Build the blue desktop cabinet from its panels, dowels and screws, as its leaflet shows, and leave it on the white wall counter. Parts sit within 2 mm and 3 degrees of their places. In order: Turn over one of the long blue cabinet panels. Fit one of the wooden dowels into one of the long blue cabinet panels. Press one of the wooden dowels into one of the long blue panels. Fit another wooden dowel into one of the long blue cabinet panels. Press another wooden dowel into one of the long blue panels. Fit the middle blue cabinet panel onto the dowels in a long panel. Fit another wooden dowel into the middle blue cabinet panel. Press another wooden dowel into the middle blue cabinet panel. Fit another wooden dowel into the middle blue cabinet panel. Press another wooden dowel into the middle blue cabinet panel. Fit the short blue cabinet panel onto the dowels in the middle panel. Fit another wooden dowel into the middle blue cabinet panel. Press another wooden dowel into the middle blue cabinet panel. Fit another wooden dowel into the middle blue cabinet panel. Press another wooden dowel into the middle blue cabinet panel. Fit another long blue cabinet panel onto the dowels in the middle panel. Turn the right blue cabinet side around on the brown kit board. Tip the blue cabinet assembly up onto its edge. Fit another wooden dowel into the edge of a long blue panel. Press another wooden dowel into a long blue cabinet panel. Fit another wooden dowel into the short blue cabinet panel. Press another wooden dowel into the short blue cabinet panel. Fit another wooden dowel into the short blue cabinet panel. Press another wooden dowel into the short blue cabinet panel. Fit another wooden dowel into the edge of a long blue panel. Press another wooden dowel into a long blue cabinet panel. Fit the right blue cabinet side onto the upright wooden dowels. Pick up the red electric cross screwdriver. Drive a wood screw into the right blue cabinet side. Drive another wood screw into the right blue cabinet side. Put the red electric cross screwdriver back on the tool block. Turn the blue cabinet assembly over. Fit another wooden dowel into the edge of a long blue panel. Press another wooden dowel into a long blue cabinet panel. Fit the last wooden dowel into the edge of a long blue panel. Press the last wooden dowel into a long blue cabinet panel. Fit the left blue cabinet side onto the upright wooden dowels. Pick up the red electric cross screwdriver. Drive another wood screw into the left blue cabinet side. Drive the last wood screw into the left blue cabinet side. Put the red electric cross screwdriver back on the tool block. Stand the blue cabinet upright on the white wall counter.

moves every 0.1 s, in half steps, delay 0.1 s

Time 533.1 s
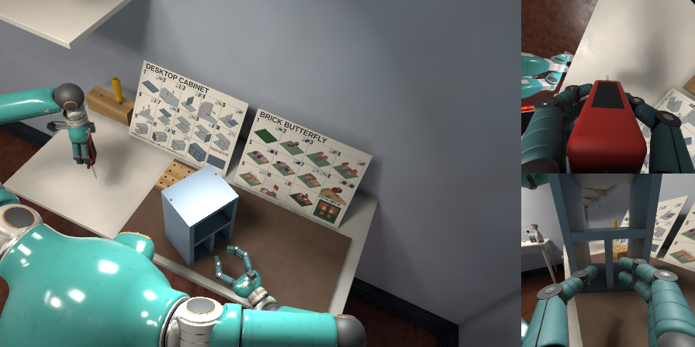C554 R512795386436500577577500564030t500476645i512523646m488523646e580732313 L402765449500600500494500600035t500525644i512473646m488472646e334714419

hold
hold
L504498501
L527496506500504500500
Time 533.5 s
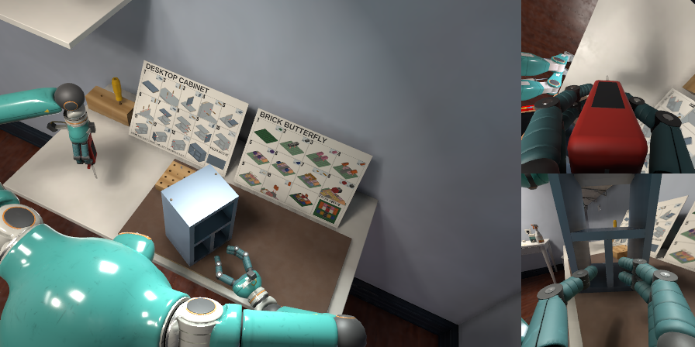C554 R512795386436500577577500564030t500476645i512523646m488523646e580732313 L402765449500600500494500600035t500525644i512473646m488473646e334714419

L554494515500510500500
L585494522500514500500
L607492527500518500500
L614490529500520500500
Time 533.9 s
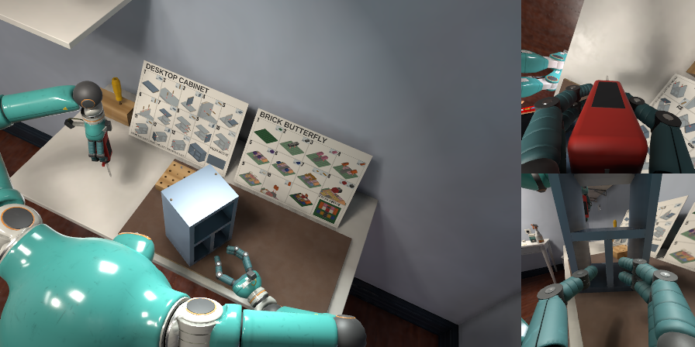C554 R512795386436500577577500564030t500476645i512523646m488523646e580732313 L420764453500600500504500600035t500525644i512473646m488473646e350720431

L616490530500520500500e608496550
L615492527500520500500e610484538
L615490527503520499500
L615490527503520499500e614482519
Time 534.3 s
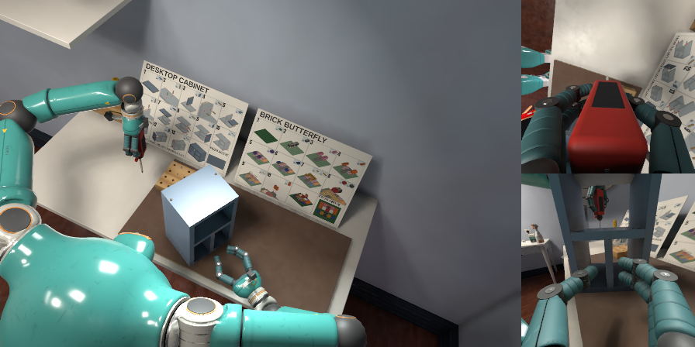C554 R512795386436500577577500564030t500476645i512523646m488523646e580732313 L442762459499600500517501599035t500525644i512473646m488473646e368719439

L614492529500518500500e616478511
L614490529501518498500e619482501
L613494527501520498500
L605492526501518498500
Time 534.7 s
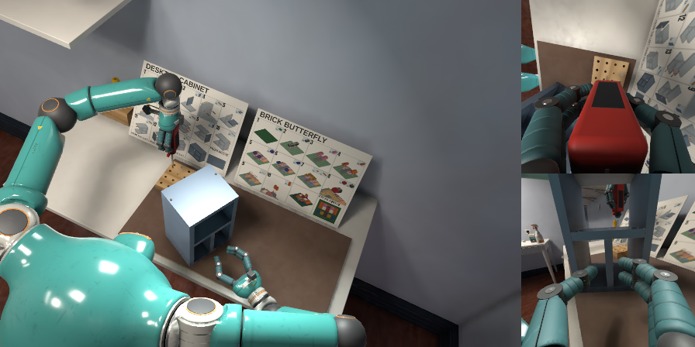C554 R512795386436500577577500564030t500476645i512523646m488523646e580732313 L467761465499600500531500595035t500525644i512473646m488473646e394716441

L590504522500516500500
L560520515
L531532509503506499500
L508532507
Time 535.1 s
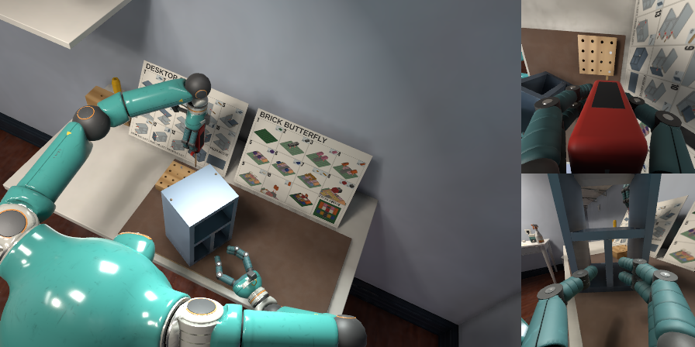C554 R512795386436500577577500564030t500476645i512523646m488523646e580732313 L484763469498600501540500592035t500525644i512473646m488473646e417715437

L501520503
L500510500
L500504500
L498502499
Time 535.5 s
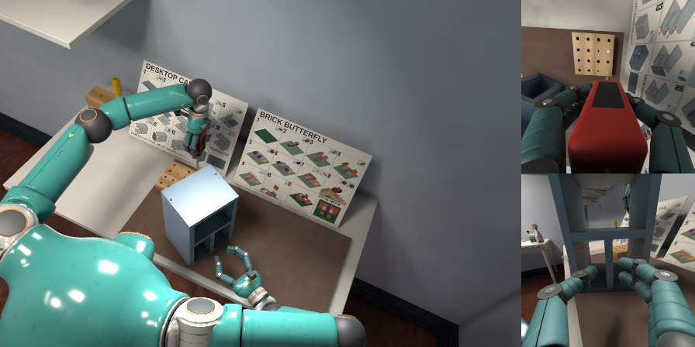C554 R512795386436500577577500564030t500476645i512523646m488523646e580732313 L484767470499600501541499591035t500525644i512473646m488473646e418718437

L498500499
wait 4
L501496498
hold
hold
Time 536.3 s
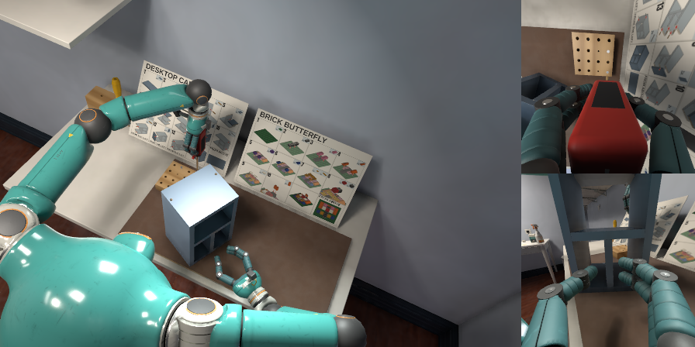C554 R512795386436500577577500564030t500476645i512523646m488523646e580732313 L484768470499600501541499591035t500525644i512473646m488473646e417718437

hold
L497506501
L497514503
L495524503
L497526503
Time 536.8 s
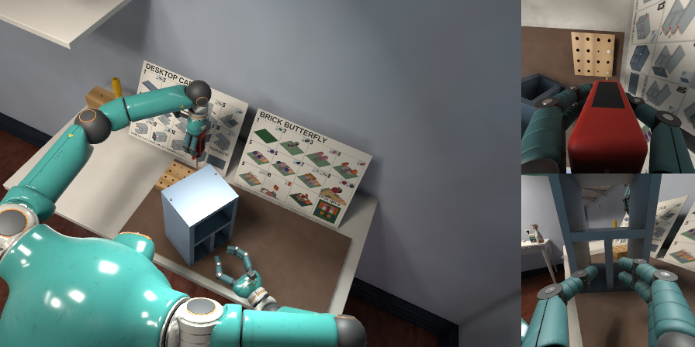C554 R512795386436500577577500564030t500476645i512523646m488523646e580732313 L484770470499600501541499591035t500525644i512473646m488473646e417720437

L497522501
L500514500
L500508500
L500508500
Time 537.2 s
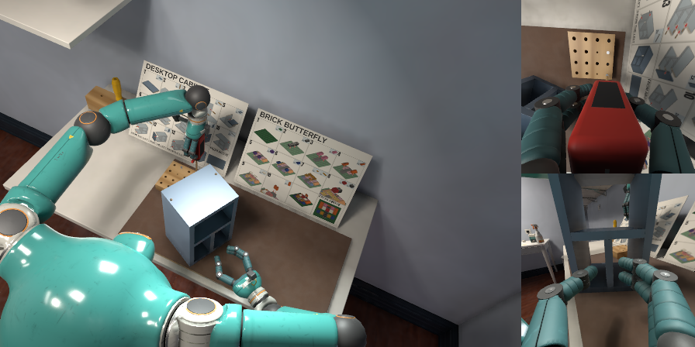C554 R512795386436500577577500564030t500476645i512523646m488523646e580732313 L484774470499600501541499591035t500525644i512473646m488473646e416721437

L500512500
L498514499
hold
hold
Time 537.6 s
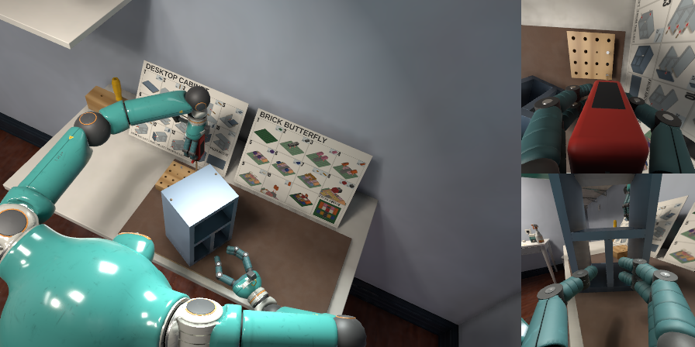C554 R512795386436500577577500564030t500476645i512523646m488523646e580732313 L483775470500600502541499591035t500525644i512473646m488473646e416722438

hold
L500508500
L500502500
L500496500
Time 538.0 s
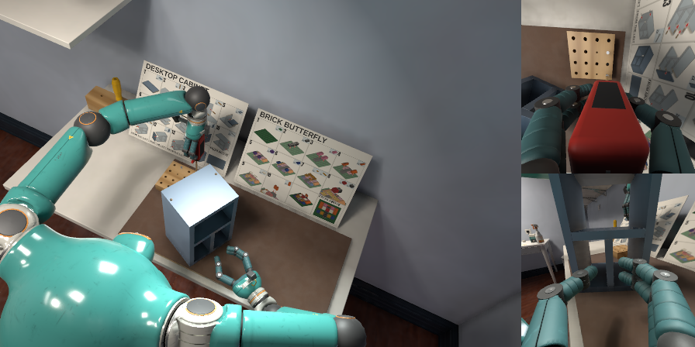C554 R512795386436500577577500564030t500476645i512523646m488523646e580732313 L483775470500600502541499591035t500525644i512473646m488473646e416722438

L500488500
L500478500
L501470498
L501470498
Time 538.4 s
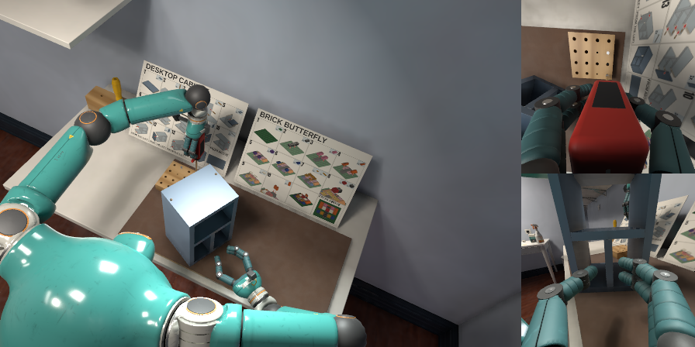C554 R512795386436500577577500564030t500476645i512523646m488523646e580732312 L483772470499600501541499591035t500525644i512473646m488473646e416720437

L500470500
L500468500
L500468500
L500470500
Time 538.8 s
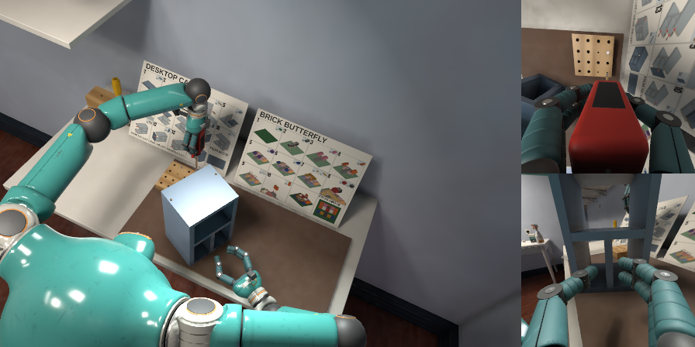C554 R512795386436500577577500564030t500476645i512523646m488523646e580732313 L484766470499600501541499591035t500525644i512473646m488473646e417717437

L500476500
L501484498
L500492500
L500494500
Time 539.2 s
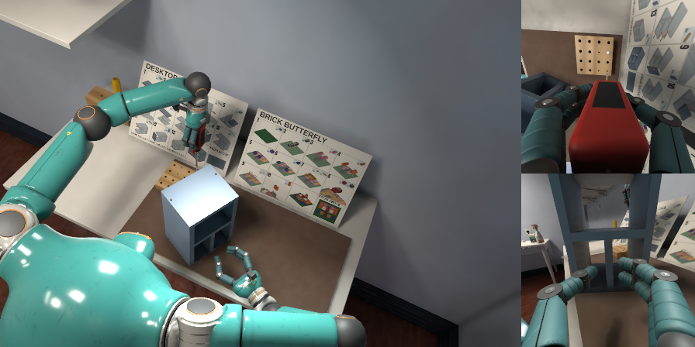C554 R512795386436500577577500564030t500476645i512523646m488523646e580732313 L484761470499600501541499591035t500525644i512473646m488473646e417715436

hold
hold
hold
L497472491
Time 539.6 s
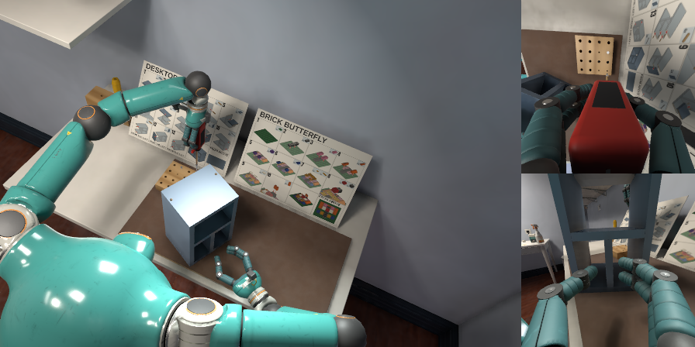C554 R512795386436500577577500564030t500476645i512523646m488523646e580732313 L484761470499600501541499591035t500525644i512473646m488473646e418714436

L491444481
L488412471
L487398462e486432490
L488388459e485410481
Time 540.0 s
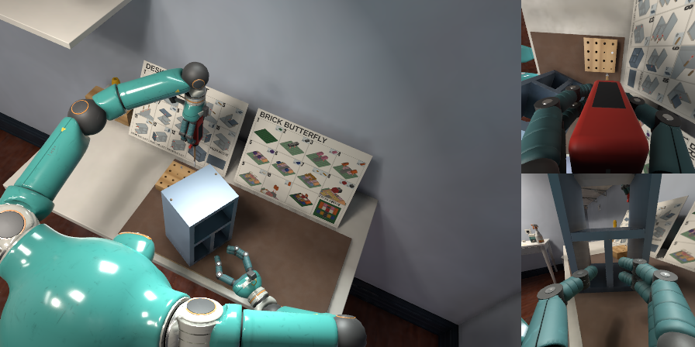C554 R512795386436500577577500564030t500476645i512523646m488523646e580732313 L482747465499600502541499591035t500525644i512473646m488473646e416709436

L485386460e488406471
L485386460e492410464
L485386460e496414459
L485392462e502422454
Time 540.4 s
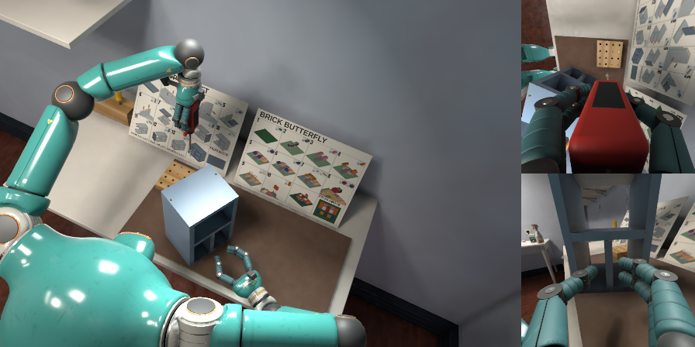C554 R512795386436500577577500564030t500476645i512523646m488523646e580732312 L479723457499600502541499591035t500525644i512473646m488473646e413689430

L490390459498502499500e510424447
L504398447e522434442
L522420436e532448443
L550452426e548468448
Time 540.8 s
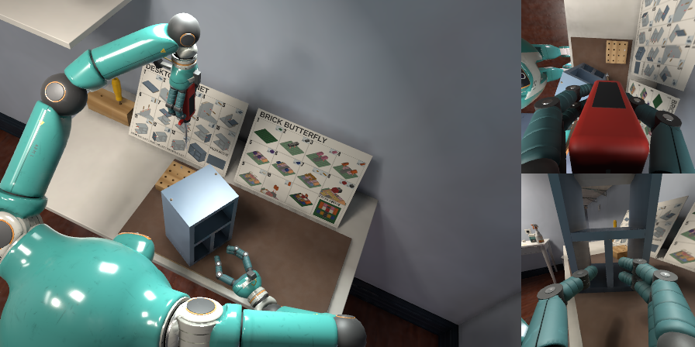C554 R512795386436500577577500564030t500476645i512523646m488523646e580732313 L478701446500600501541499591035t500525644i512473646m488473646e415673419

L571482426499498502500e564490455
L576496444e576506457
L572502470e591524451
L562506482498500499500
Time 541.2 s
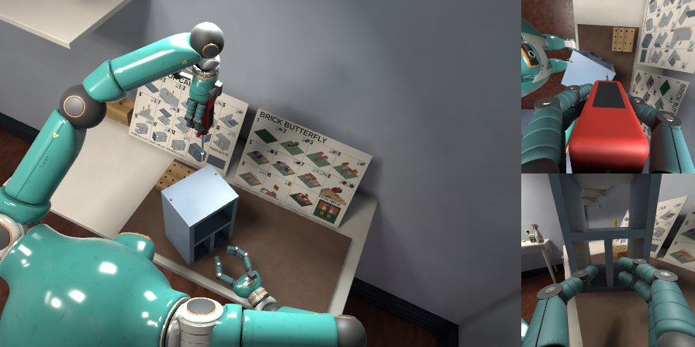C554 R512795386436500577577500564030t500476645i512523646m488523646e580732313 L492697433499600501540500592035t500525644i512473646m488473646e428670409

L546516487
L531526495
L515520500
L502514501
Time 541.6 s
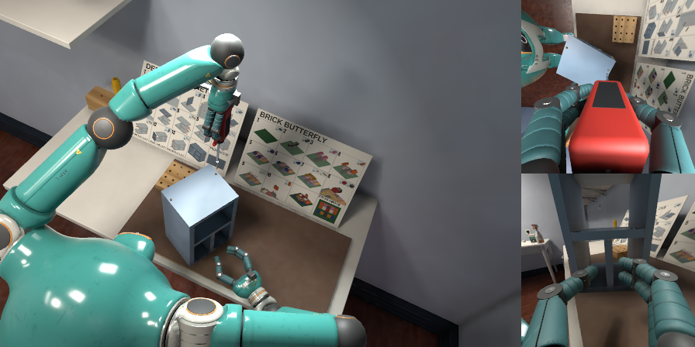C554 R512795386436500577577500564030t500476645i512523646m488523646e580732313 L502700431499600500540500591035t500525644i512473646m488473646e442676401

L498508499
L498502499
hold
L500498500
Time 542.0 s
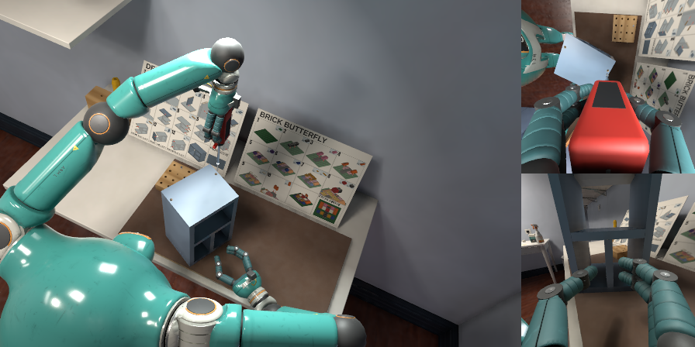C554 R512795386436500577577500564030t500476645i512523646m488523646e580732313 L502702431499600500540500592035t500525644i512473646m488473646e440676403

hold
hold
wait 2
L496504501
L493512502
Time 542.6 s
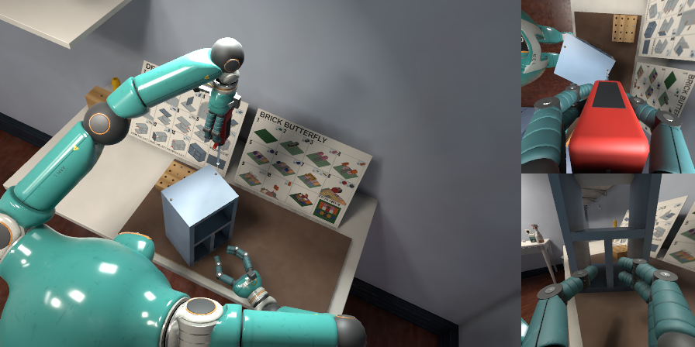C554 R512795386436500577577500564030t500476645i512523646m488523646e580732313 L502702431499600500540500592035t500525644i512473646m488473646e440676404

L493518502
L496522501
L498518499
L498512499
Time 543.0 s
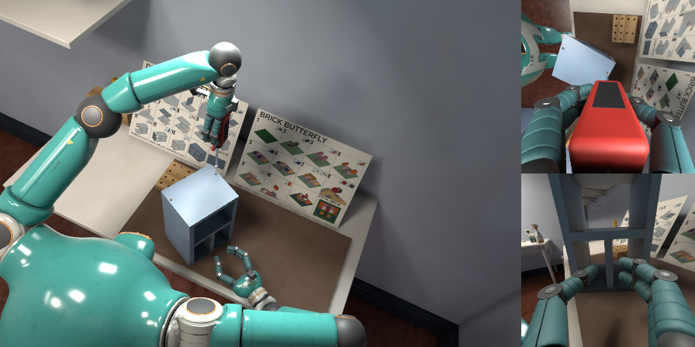C554 R512795386436500577577500564030t500476645i512523646m488523646e580732313 L500707431499600500540500592035t500525644i512473646m488473646e434675408

L498508499
L500508500t500467485m500531487
L500510500
L502512501
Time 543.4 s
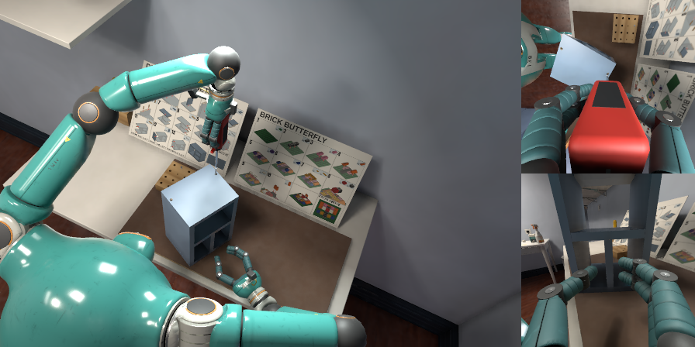C554 R512795386436500577577500564030t500476645i512523646m488523646e580732313 L500709431499600500540500592035t500525644i512473646m488473646e433675409

L501512503
hold
hold
L500498500502500501500
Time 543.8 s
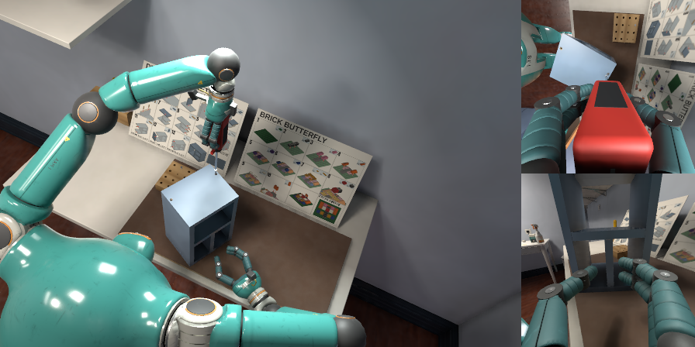C554 R512795386436500577577500564030t500476645i512523646m488523646e580732313 L500711431499600500540501592035t500526645i512474646m488474645e433676410

hold
L499498497
L500504500
L500510500
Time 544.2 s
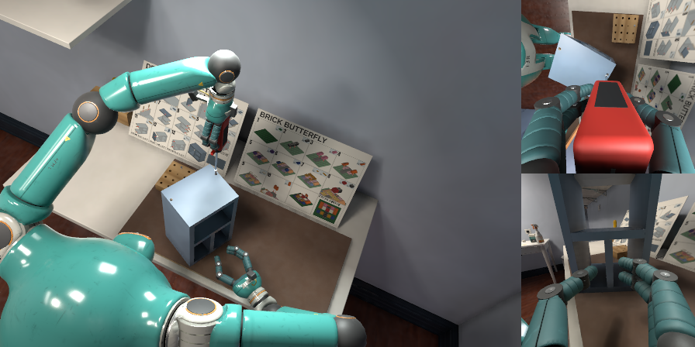C554 R512795386436500577577500564030t500476645i512523646m488523646e580732313 L500711431499600500540500592035t500526645i512474646m488474645e433675410

L500512500
L500512500
L500512500
L500516500
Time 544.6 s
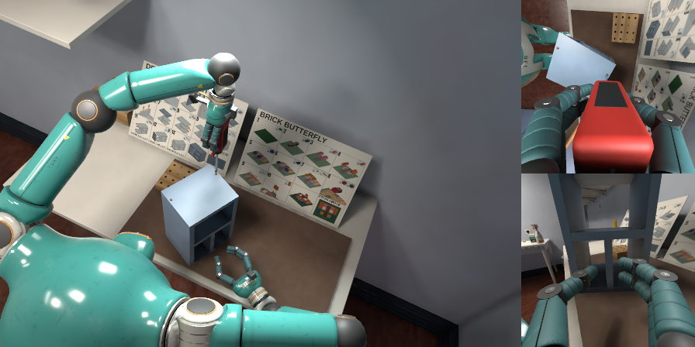C554 R512795386436500577577500564030t500476645i512523646m488523646e580732313 L500713431499600501540500592035t500526645i512474646m488474645e432676411

L500518500
L502520501
L502520501
Lt500464482i500529489m500528490
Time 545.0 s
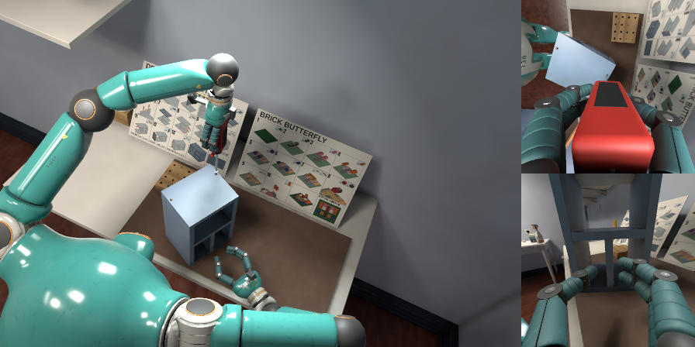C554 R512795386436500577577500564030t500476645i512523646m488523646e580732313 L500713431500600501540499592035t500526645i512474646m488474645e431675412

L503520499
L503520499
hold
hold
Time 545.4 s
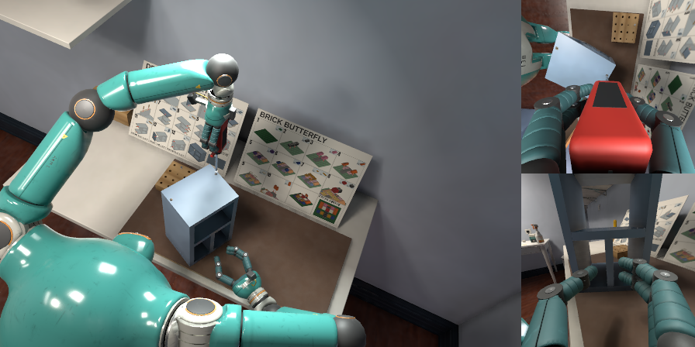C554 R512795386436500577577500564030t500476645i512523646m488523646e580732313 L500713431500600501540499592035t500525644i512473646m488473645e431676412

L502520501
hold
hold
L503520499
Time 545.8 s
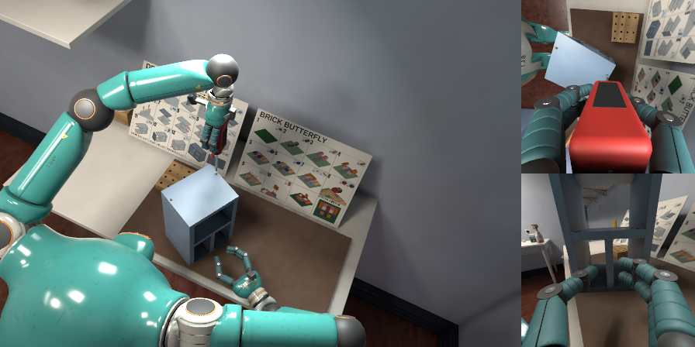C554 R512795386436500577577500564030t500476645i512523646m488523646e580732313 L500714431500600501539499592035t500525644i512473646m488473645e431676412

hold
L503520499499502502500
hold
L502520501
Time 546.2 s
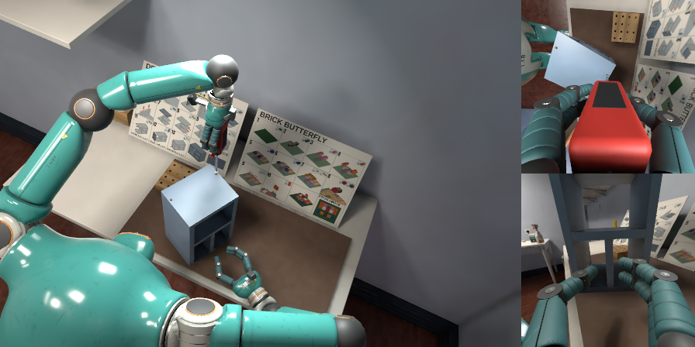C554 R512795386436500577577500564030t500476645i512523646m488523646e580732313 L500714431500600501539499592035t500525644i512473646m488473645e430676412

L502520501
L502520501
L502520501
L502520501
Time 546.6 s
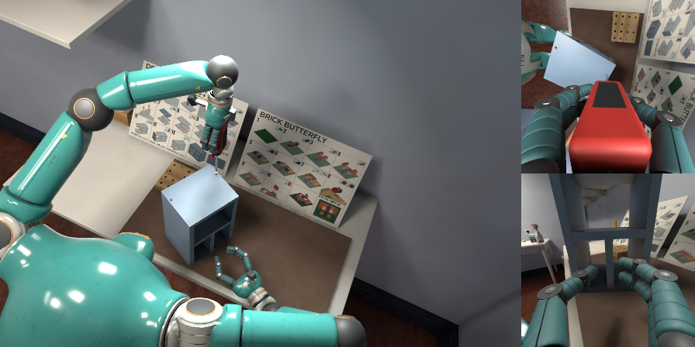C554 R512795386436500577577500564030t500476645i512523646m488523646e580732313 L500715431500600501539499592035t500525644i512473646m488473645e430676412

L502520501
L502522501
hold
hold
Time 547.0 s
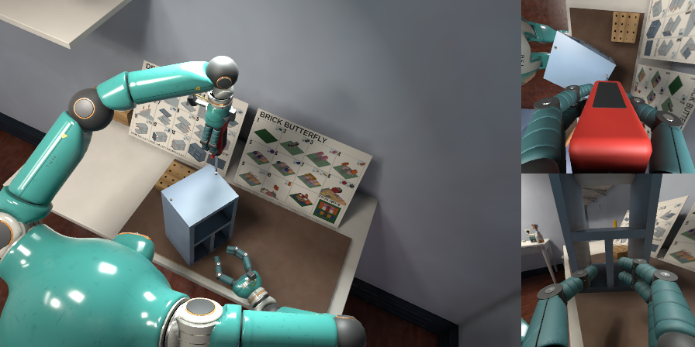C554 R512795386436500577577500564030t500476645i512523646m488523646e580732313 L500715431500600501539499592035t500525644i512473646m488473645e430676413

hold
hold
L502520501
L502522501
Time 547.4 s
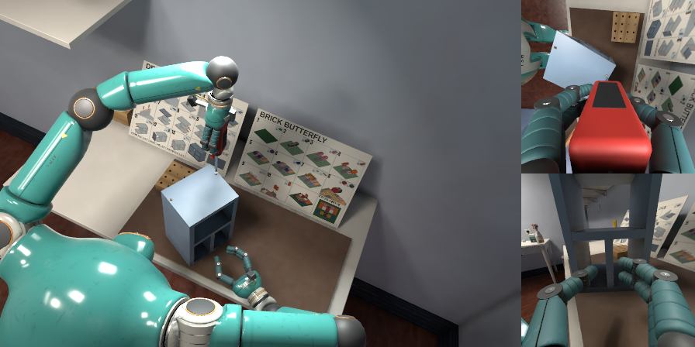C554 R512795386436500577577500564030t500476645i512523646m488523646e580732313 L500715431500600501539499592035t500525644i512473646m488473645e430676413

hold
hold
hold
L502522501
